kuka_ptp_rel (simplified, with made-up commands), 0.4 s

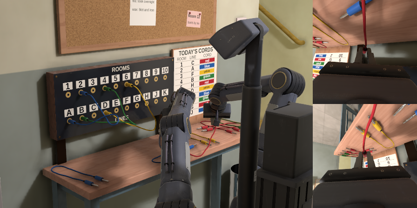R joints -6 -3 -16 106 -63 47 65, 451 -457 95, 47 -51 -72, 74 68 0, 12. L joints -52 73 2 26 -39 58 36, 593 -316 79, 65 -27 -71, 39 92 0, 13. Torso joints 254. Base. Camera -698 1009 630, 70 -68 -24, -70 -72 0

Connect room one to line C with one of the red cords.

R: PTP_REL {A1 -3.38, A2 -6.33, A3 -0.43, A4 -3.76, A5 16.67, A6 3.96, A7 -28.24}
R: GRIP(0.0)
L: PTP_REL {A1 -3.27, A2 -11.57, A3 -1.68, A4 10.58, A5 0.91, A6 8.74, A7 7.05}
L: GRIP(0.0)
